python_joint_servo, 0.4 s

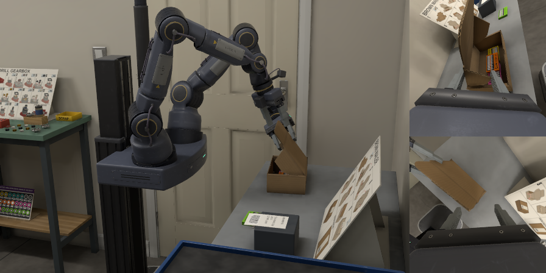R joints -27 25 2 102 -30 44 -7, 481 -29 259, 34 14 -93, 76 -62 19, 78. L joints -10 45 -43 115 -89 -69 -18, 482 165 130, 44 -75 -50, -81 -9 -58, 58. Torso joints 540. Base. Camera 774 -1660 684, -31 91 -28, 95 32 -3
right.servo_j([-0.478, 0.443, 0.041, 1.778, -0.520, 0.768, -0.119])
right.gripper.move(0.078)
left.servo_j([-0.172, 0.793, -0.747, 2.001, -1.549, -1.196, -0.320])
left.gripper.move(0.058)
torso.move(0.540)
base.move(0.000, 0.000, 0.000)

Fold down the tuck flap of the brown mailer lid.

right.servo_j([-0.470, 0.707, 0.168, 1.375, -0.501, 1.080, -0.547])
left.servo_j([-0.173, 0.793, -0.746, 2.002, -1.546, -1.194, -0.325])
left.gripper.move(0.052)
